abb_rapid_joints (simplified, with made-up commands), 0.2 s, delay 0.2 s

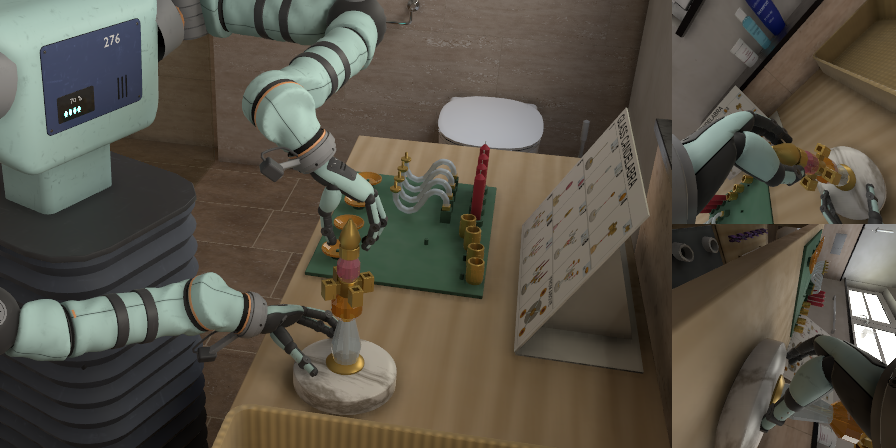R joints 40 29 -68 94 4 -27 -4, 468 34 37, 80 14 -59, -11 99 8, 79, tips 3 -5 103, 13 87 104, 3 85 105. L joints 91 33 -79 98 98 -121 154, 505 37 241, 0 -1 -100, -87 -49 1, 32, tips 13 -17 104, 20 -62 105, 6 -62 105. Torso joints 291. Base. Camera 1036 -834 818, -47 74 -48, 84 55 2
T_ROB_R: MoveAbsJ [39.5,28.9,-68.5,93.9,3.6,-26.7,-4.5], v10, fine, tool0;
T_ROB_R: g_MoveTo 78.7;
T_ROB_R: Set_thumb [2.9,-5.5,103.5];
T_ROB_R: Set_index [13.2,87.0,104.2];
T_ROB_R: Set_middle [2.9,84.6,105.5];
T_ROB_L: MoveAbsJ [91.4,32.8,-79.0,98.1,98.2,-120.7,154.1], v10, fine, tool0;
T_ROB_L: g_MoveTo 32.4;
T_ROB_L: Set_thumb [12.9,-16.7,104.4];
T_ROB_L: Set_index [20.2,-61.9,105.3];
T_ROB_L: Set_middle [5.5,-61.7,105.4];
Set_torso [290.7];
Set_base [0.0,0.0,0.0];

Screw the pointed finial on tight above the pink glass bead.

T_ROB_R: MoveAbsJ [39.7,28.6,-68.8,92.7,3.8,-26.1,-4.5], v30, fine, tool0;
T_ROB_R: g_MoveTo 78.4;
T_ROB_R: Set_thumb [12.5,-6.2,104.5];
T_ROB_R: Set_index [17.8,85.5,105.1];
T_ROB_R: Set_middle [3.1,84.4,105.4];
T_ROB_L: MoveAbsJ [94.7,30.4,-82.2,94.1,105.0,-124.0,163.3], v80, fine, tool0;
T_ROB_L: g_MoveTo 19.1;
T_ROB_L: Set_thumb [13.0,-22.9,104.5];
T_ROB_L: Set_index [20.2,-53.7,105.4];
T_ROB_L: Set_middle [5.5,-53.5,105.4];
Set_base [0.2,-0.2,0.0];
